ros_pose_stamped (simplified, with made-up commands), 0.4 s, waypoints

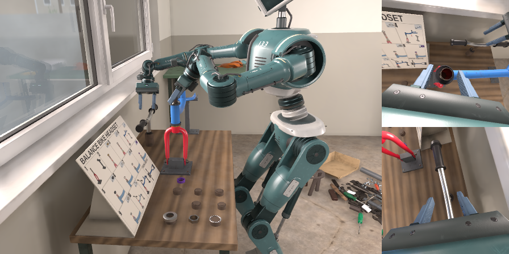R 578 -314 209, 10 45 -89, 97 -23 -1, 56. L 460 -32 319, 53 -28 -80, -45 -89 2, 58. Base. Camera 562 1264 662, -12 -93 -34, -99 14 -2
right_pose: {position: {x: 0.5775, y: -0.3139, z: 0.2093}, orientation: {x: -0.763, y: -0.601, z: -0.183, w: 0.150}}
right_gripper: {position: 0.0560}
left_pose: {position: {x: 0.4599, y: -0.0324, z: 0.3195}, orientation: {x: 0.924, y: -0.219, z: 0.304, w: 0.080}}
left_gripper: {position: 0.0580}
base: {forward: 0.0000, left: 0.0000, turn_left: 0.000}

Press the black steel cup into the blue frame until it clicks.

right_pose: {position: {x: 0.5776, y: -0.3136, z: 0.2090}, orientation: {x: -0.764, y: -0.600, z: -0.182, w: 0.149}}
left_pose: {position: {x: 0.4582, y: -0.0314, z: 0.3050}, orientation: {x: 0.923, y: -0.219, z: 0.307, w: 0.079}}
